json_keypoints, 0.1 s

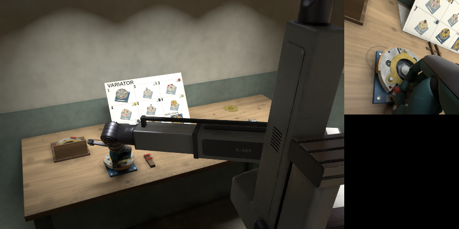R 444 578 894, -10 5 -99, 94 -33 -11, 0, tips 18 37 104, 20 55 102, 6 33 76, -8 29 69, -17 31 61. Base. Camera -611 586 1674, 87 -19 -46, -21 -98 2
{"arm": {"points": [456.4, 571.2, 1013.0, 434.6, 580.9, 895.0, 453.4, 574.2, 892.7], "thumb": [18.0, 37.3, 104.1], "index": [20.2, 55.0, 102.5], "middle": [6.4, 32.7, 76.2], "ring": [-8.2, 29.2, 69.0], "little": [-17.2, 30.7, 61.1]}, "base": [0.0, 0.0, 0.000]}

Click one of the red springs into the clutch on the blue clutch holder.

{"arm": {"points": [456.9, 571.0, 1000.1, 435.0, 580.5, 882.0, 453.7, 573.8, 879.7], "thumb": [19.9, 57.4, 89.1], "index": [23.1, 38.1, 89.7], "middle": [6.4, 32.7, 73.7], "ring": [-8.2, 29.2, 65.5], "little": [-16.1, 30.7, 59.6]}}
